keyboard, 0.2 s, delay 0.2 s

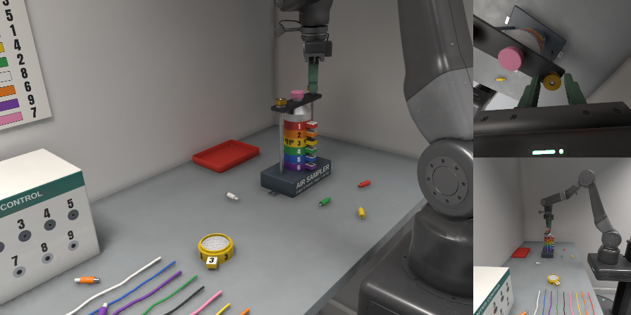R 187 271 1063, 0 100 0, 11 0 99, 38. Base. Camera 1323, -2 40 92, 100 5 0

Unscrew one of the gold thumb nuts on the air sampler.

> e24
